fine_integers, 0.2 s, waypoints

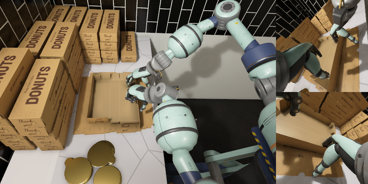R 494 -457 19, -4 1 -100, 96 -29 -4, 96, tips 15 -12 123, 21 106 124, 4 107 124, -13 107 122. L 520 -301 90, 19 -2 -98, -68 72 -14, 44, tips 15 -6 125, 15 -86 125, 6 -44 74, -10 -40 66. Camera 548 146 701, -5 -64 -77, -100 2 5
49402,-45700,1926,-24958,-18539,439,9600,1497,-1220,12301,2111,10567,12423,429,10673,12445,-1255,10670,12162,52040,-30136,8952,-11084,27520,-1280,4413,1519,-563,12458,1494,-8595,12540,609,-4356,7434,-1009,-4035,6638

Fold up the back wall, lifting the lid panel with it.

48932,-45661,1100,-24719,-18331,742,8843,1492,-1200,12307,2112,10562,12425,483,9739,12631,-1256,10666,12164,53772,-29242,9593,-9198,27471,-956,3051,1519,-1563,12458,1494,-7495,12540,611,-4357,7444,-1008,-4043,6640
